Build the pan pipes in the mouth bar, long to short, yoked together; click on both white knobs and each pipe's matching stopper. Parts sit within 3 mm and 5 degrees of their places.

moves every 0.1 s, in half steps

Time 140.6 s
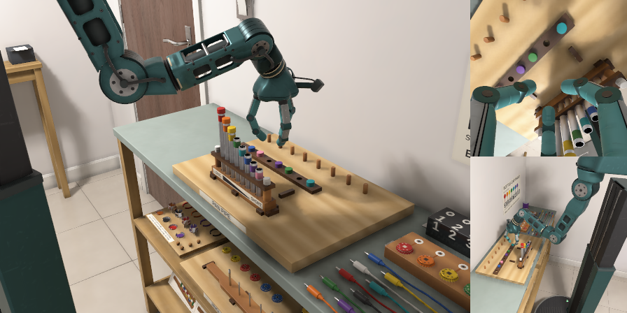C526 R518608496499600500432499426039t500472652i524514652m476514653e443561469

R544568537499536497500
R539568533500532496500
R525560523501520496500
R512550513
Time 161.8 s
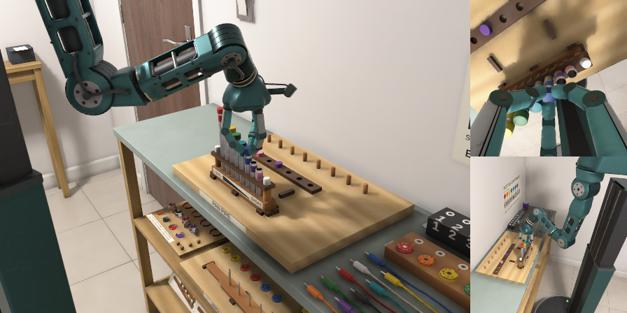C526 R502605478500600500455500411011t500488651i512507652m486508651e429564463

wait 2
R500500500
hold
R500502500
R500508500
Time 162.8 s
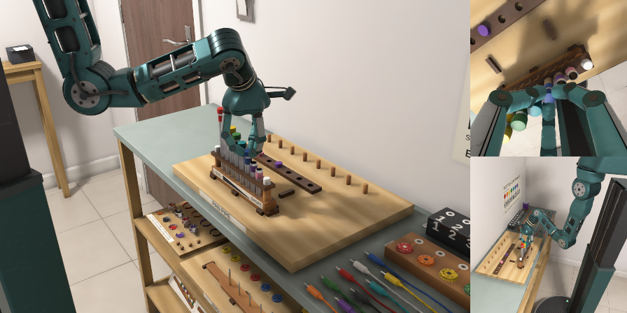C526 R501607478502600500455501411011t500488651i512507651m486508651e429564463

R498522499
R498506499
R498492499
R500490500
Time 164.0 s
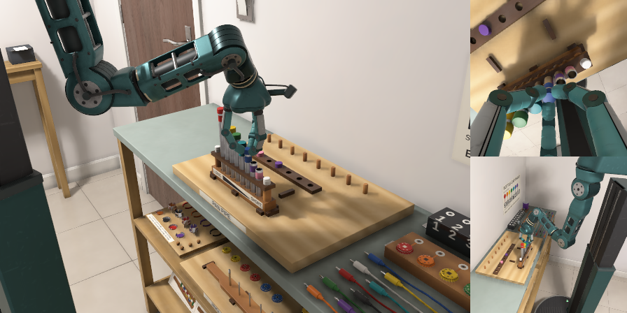C526 R502605478500600500455500411011t500488651i512507652m486508651e429564463

hold
R500504500t500518490i477487484m523487485
R500510500t500499500i499500500m501500500
Ri501500500m499500500
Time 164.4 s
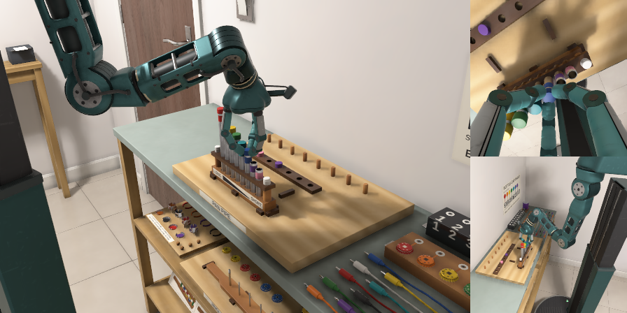C526 R501606478500600500455500411013t500487652i512507652m486508652e429564463

Rt500499500i501501500
R500502500t500499499i501501499m499500499
Rt500498499i501501499m499501499
Rt500490500i509505500m492505500
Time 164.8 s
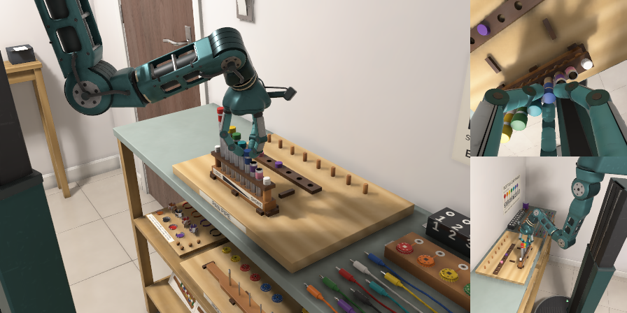C526 R501607478500600500455500411018t500483651i515508652m483510651e429564463

R500496500500502500500t500488501i511507501m489507501
R501474503i509505501m492505501
R505454504500504500500m497501501
R519450512500510500500
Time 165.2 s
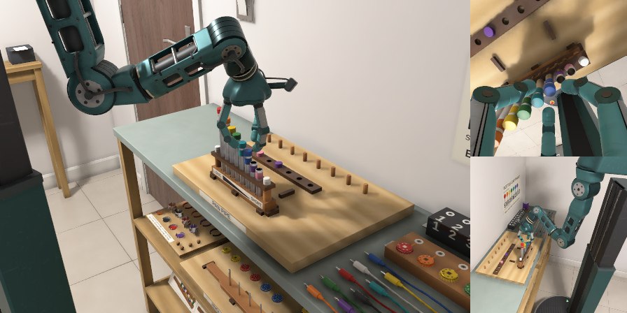C526 R502601479501600500452500412040t500472652i524514653m475515652e430564463

R534462522500516500500
R547484538500520500500
R555508552500526500500
R550532565500530500500
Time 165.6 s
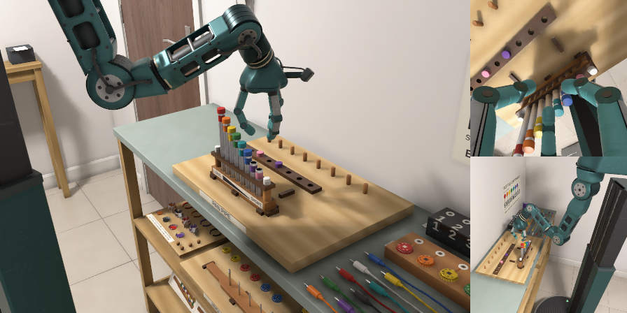C526 R512599487500600500439500421040t500472652i524514653m476514652e438562465

R540550574500530500500
R529562578500530500500
R524568576501528498500
R519570570501524498500
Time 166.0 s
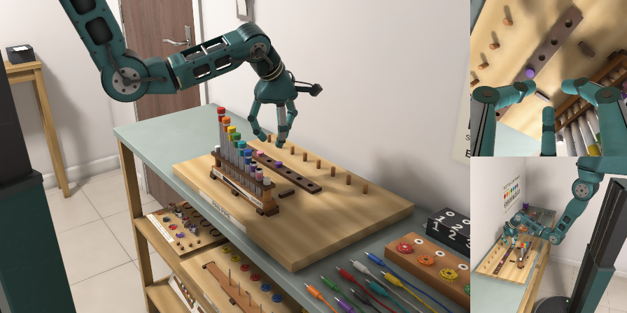C526 R518612503499600499424499435040t500472652i524514653m476514652e442560471

R516570558501518498500
R510560540501510498500
R504548521
R501528509
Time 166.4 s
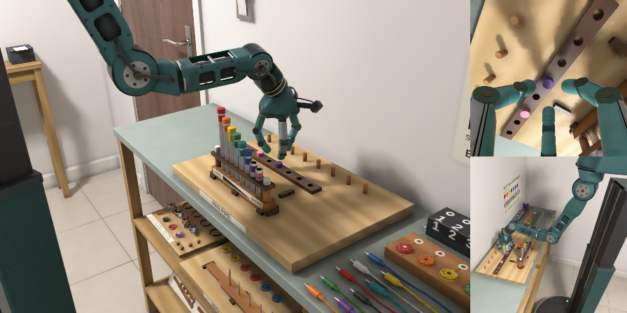C526 R520623510499600499420499440040t500472652i524514653m476514652e446559475

R499510502501500498500
hold
hold
hold
hold
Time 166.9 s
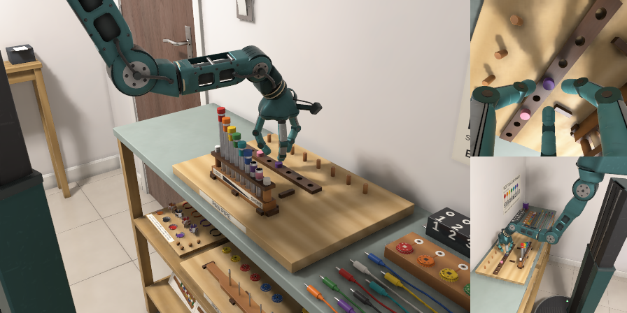C526 R520623510500600500420500440040t500472652i524514653m476514652e445559475

R500518500t500504500i495497500m504498500
R503534499
R503538499t500504500m504498500
R502528501t500504500i495497500m504497500
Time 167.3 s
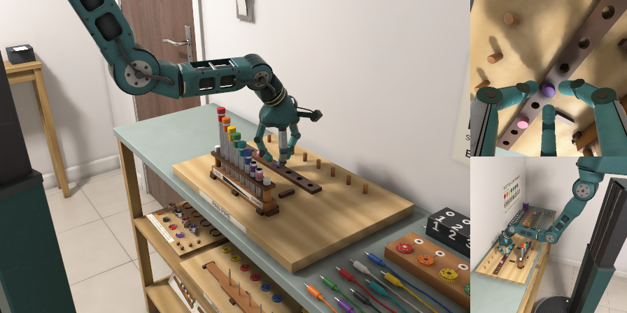C526 R521629510500600500420499440031t500476652i520512653m479512652e447559475

R500516500t500504500i495497500m504498500
Rt500504500i495497500m504497500
R498502499t500504500i495497500m504497500
Rt500504500i495497499m504497500
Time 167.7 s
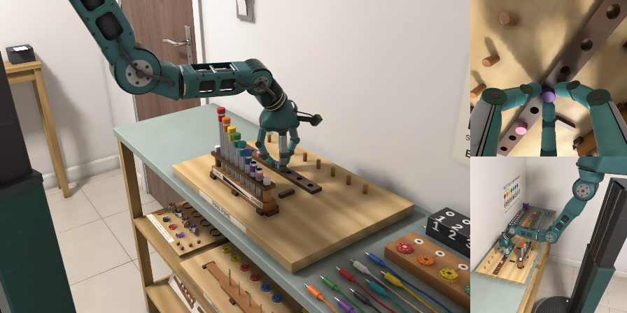C526 R521631510500600500420500440021t500481652i516509653m483510653e447558475

Rt500504500i495497499m505497500
Rt500504500i495497499m505497500
Rt500505498i492495496m508495496
R502498501t500519489i476486483m524486483
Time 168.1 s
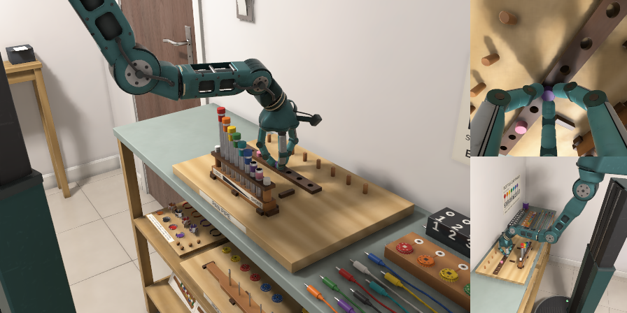C526 R520631510500600500420500440015t500483653i513508653m486508653e447559475

R501476496500498500500t500531479i463479466m537479466
R501446487500494500500t500534475i460477460m540477460
R495426464500486500500t500533476i461477461m539478462
R490420438500478500500i461478462
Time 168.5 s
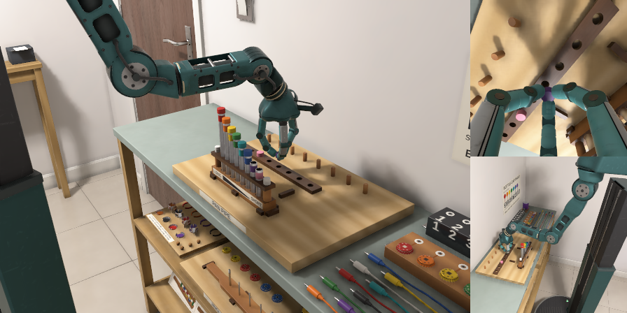C526 R520621507500600500423500436011t500485651i511507651m488507651e444560473

R487422419500472500500
R484428410500470500500
R479434406499468502500
R470442406499466502500
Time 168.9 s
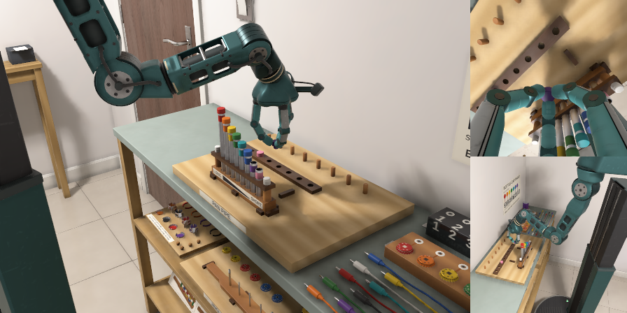C526 R517606489501600500438501422011t500485651i511507651m488507651e441561467

R457460418499468502500
R444480435499472502500
R447502455499482502500
R458514470
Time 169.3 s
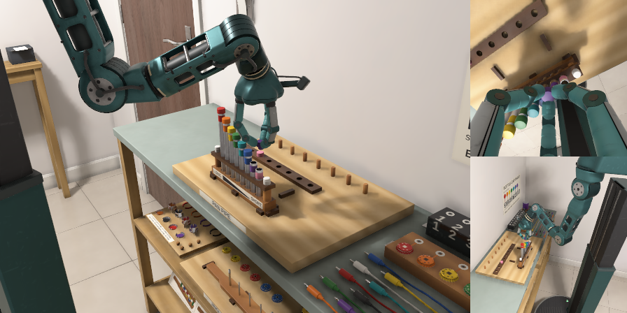C526 R507601476501600501453501411011t500485651i511507651m488507651e435563463

R478514485
hold
R502502501497500501500
hold
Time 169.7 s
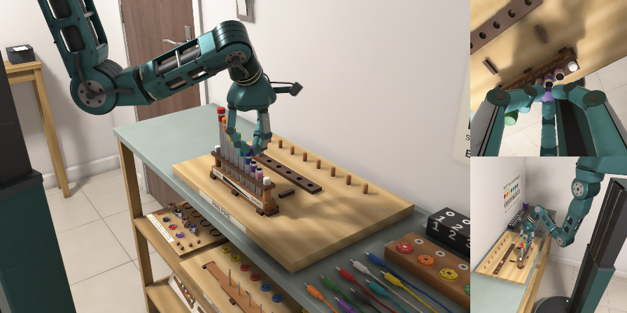C526 R504603474501600500454500411011t500485651i511507651m488507651e432563463

hold
R498498499
hold
hold
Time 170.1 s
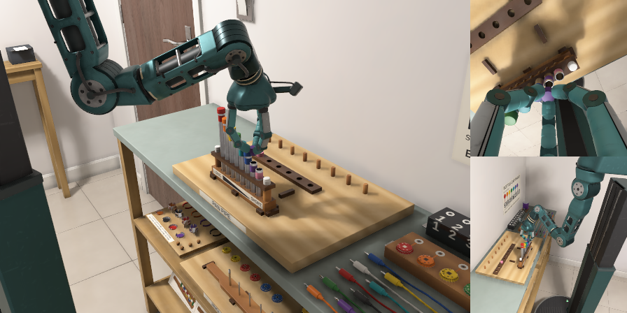C526 R504603474500600500454500411011t500485651i511507651m488507651e432563463

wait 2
R500510500
R499520497
R499524497
R498520499
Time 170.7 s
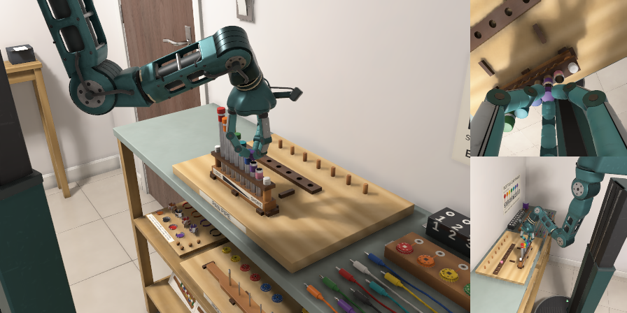C526 R504606473500600500454500411011t500485651i511507651m488507651e431563463

R500516500
R500514500
R500510500
R500504500
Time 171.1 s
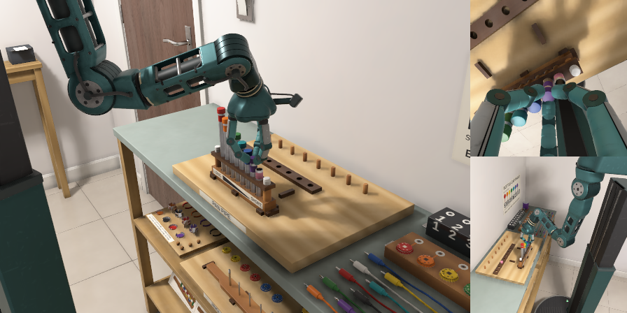C526 R504609473500600500454500411011t500485651i511507651m488507651e431563463

hold
hold
R500508500
R500516500
R498522499
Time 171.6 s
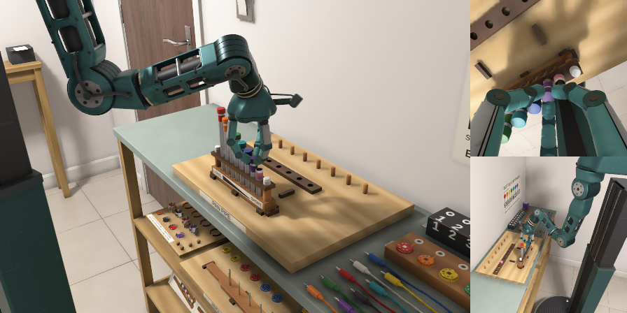C526 R504609473501600500454500411011t500485651i511507651m488507651e431563463

R498526499
R498528499
R500522500
R497508501
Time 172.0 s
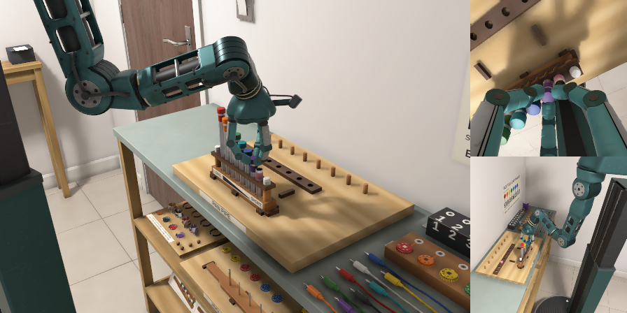C526 R504609473502600500454501411011t500485651i511507651m488507651e431563463

R497492501
R500490500
hold
hold
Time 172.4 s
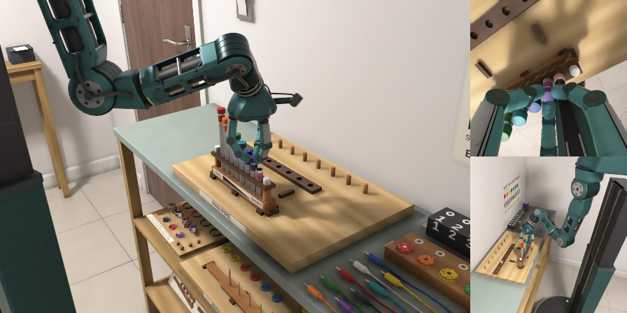C526 R504608473500600500454500411011t500485651i511507651m488507651e431564463

hold
hold
hold
R502506501t500518490i477487484m522487484
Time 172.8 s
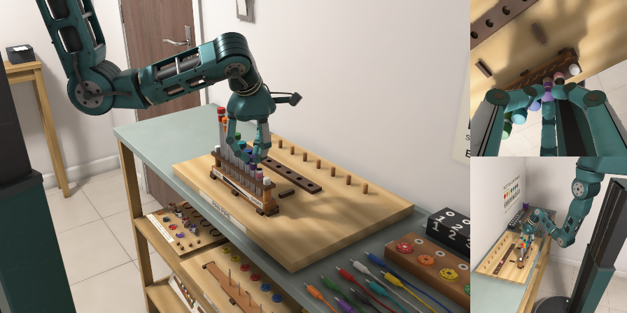C526 R504608473501600500454500411011t500485651i511507651m488507651e431563463

R500508500t500500499i499500500m501500500
R498506499t500499500i501500500m499500500
Rt500499500i501501500m499500500
R499502502t500499500m499500500
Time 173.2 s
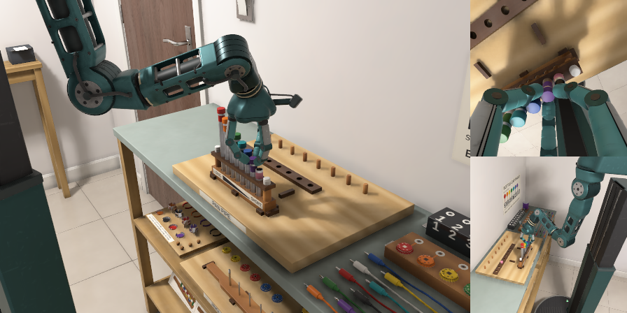C526 R504609473501600500454500411016t500483651i513508652m486508652e431563463

Rt500498499i501501499m499501499
Rt500490500i510506500m491505500
R500496500t500488501i512507500m489507500
R502474501500498500500t500492501i509505501m491505501
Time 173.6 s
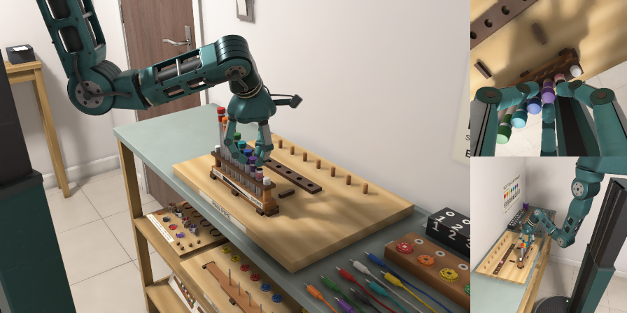C526 R504609474500600499454500411032t500474651i520512652m480512651e431563463

R506452502500496500500t500498501m496502501
R523448513500492500500
R538462528502488501500
R547486544502484501500
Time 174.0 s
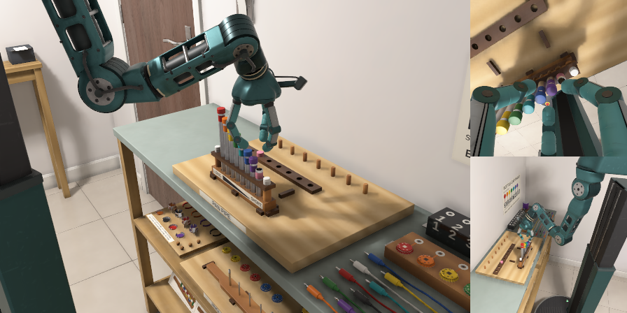C526 R508600476501600500459500409039t500472652i524514652m476514652e438562463

R545506559500482500500
R530524576500480500500
R511534591500478500500
R495544599500476500500
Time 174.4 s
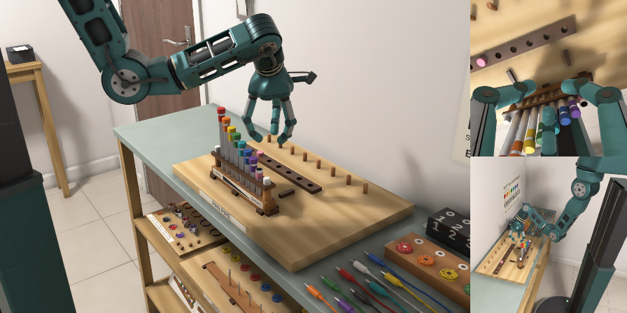C526 R515603489500600500470500405039t500472652i524514652m476514652e446560467

R488546601501476498500
R483548601501476498500
R484548599503476499500
R484548595503478499500
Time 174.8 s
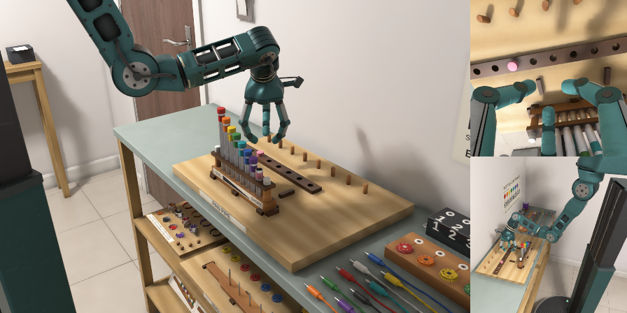C526 R512614512500600499489499401039t500472652i524514652m476514652e448558474

R487546587503482499500
R489542567
R493536545
R494522519
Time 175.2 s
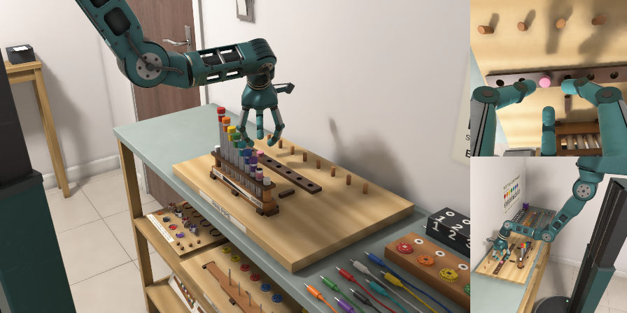C526 R510623526500600500497500400039t500472652i524514652m476514652e450556480

R498508506
hold
hold
hold
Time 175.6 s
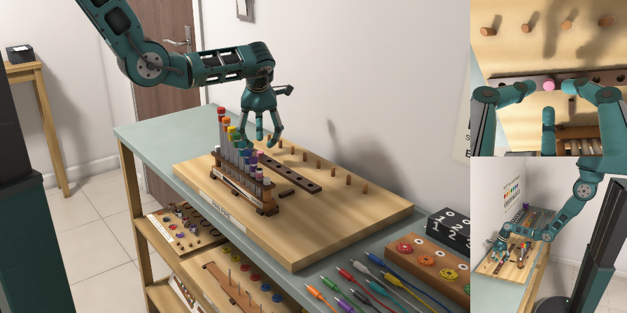C526 R509624527500600500497500400039t500472652i524514652m476514652e450556480

hold
R500516500t500505500i496498500m504498500
R500532500
R500536500t500505500i496498500m504498500
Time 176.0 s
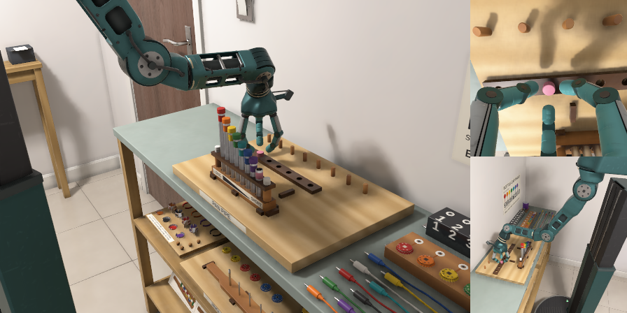C526 R509628527500600500497500400032t500477652i521512652m479512652e451556480

R500530500t500505500i496498500m504498500
R500518500t500505500i496498500m504498500
Rt500505500i496498500m504498500
Rt500505500i496498500m504497500
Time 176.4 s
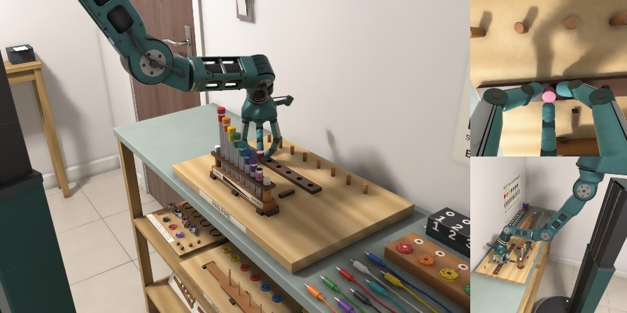C526 R510631527501600500497500400022t500482653i518510652m483510652e452555481

Rt500505500i496498500m504497500
Rt500505500i496498500m504497500
Rt500505500i496498500m505497500
Rt500501499i499499499m502499499
R501500498t500514492i483490489m518489488
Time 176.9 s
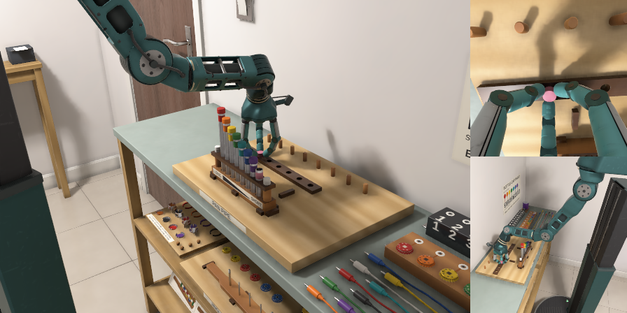C526 R509631527500600501497501400016t500485653i515509653m485508654e452555481

R501484496t500527482i468481474m533481473
R504462491500502500500t500535474i460477461m541476459
R507452466500508500500t500529480i465480470m535480469
R510454442500514500500t500524485i470483477m530483477
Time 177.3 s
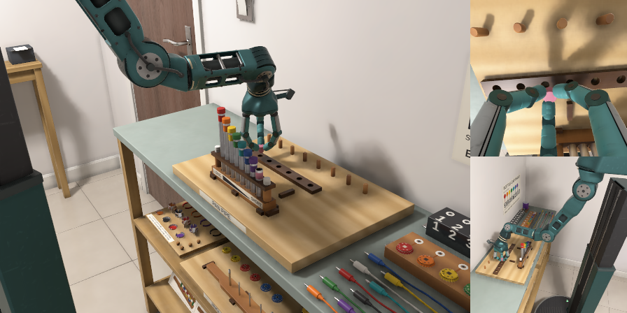C526 R510625524500600500495501400011t500488651i513508651m488507651e450557478

R515454420500518500500t500527483i467481473m533481473
R518454406499522502500t500530479i463479467m536479467
R521454399497524501500t500532476i461477462m539478462
R523456399497524501500
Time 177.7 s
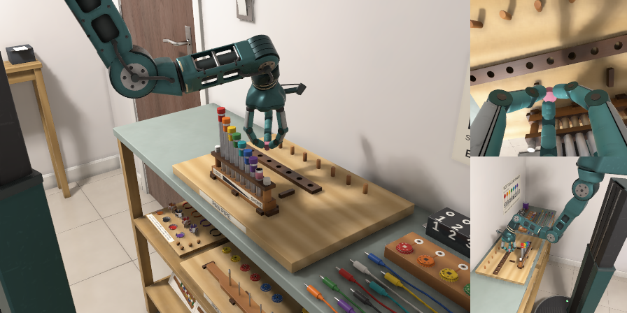C526 R514615506501600501480501402011t500488651i513508651m488507651e446559471

R521456399499524502500
R517456397500524500500t500532477
R506458399498522499500
R493464403497522501500
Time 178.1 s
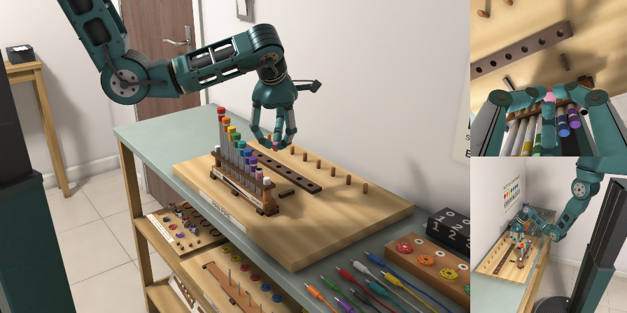C526 R517606485501600501464501407011t500488651i513508651m488507651e445560465

R473476421497518501500
R457490440497514501500
R453506460498508499500
R463514474
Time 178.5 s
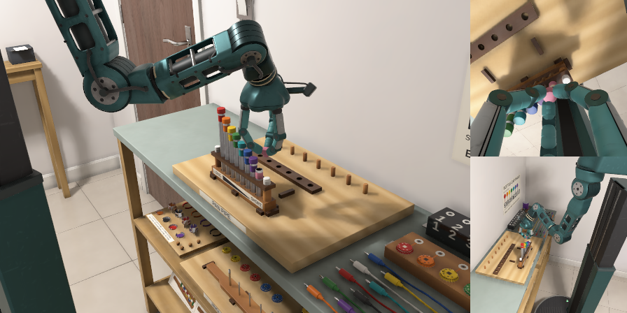C526 R509603471501600500455500411011t500488651i513508651m488507651e437562462

R479512487t500527482i465480470m535481470
R495506496499500502500t500523486i470483477m530484477
Rm530484477
Rm530484477
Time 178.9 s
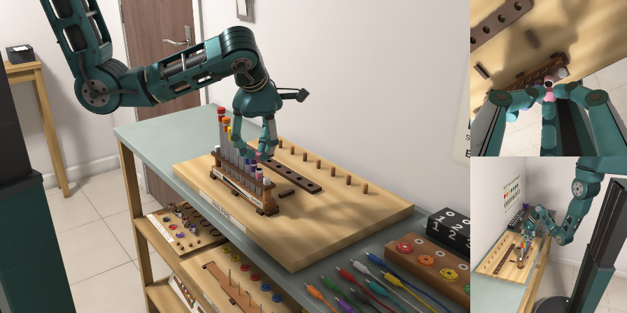C526 R507605469500600500454500411012t500487651i513508651m487507651e435563461

hold
hold
hold
hold
